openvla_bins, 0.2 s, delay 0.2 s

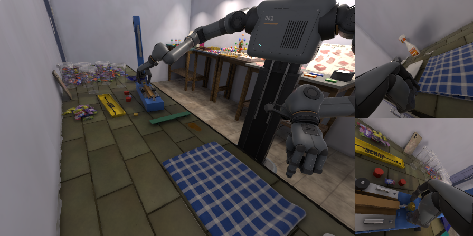R -210 -230 1019, -5 78 62, -99 -12 6, 17, tips 16 23 123, 26 69 125, 6 44 75, -13 40 67. L 303 144 422, -14 97 19, 29 -14 95, 0, tips 24 -44 81, 24 -47 124, 6 -44 75, -13 -41 67. Base. Camera 395, 4 -86 -50

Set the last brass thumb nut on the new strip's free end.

129 118 115 128 126 127 44 128 128 128 128 128 128 128 128 128 128 128 128 128 128 128 128 128 128 0 128 128 128 128 128 128 128 128 128 128 128 128 128 128 128
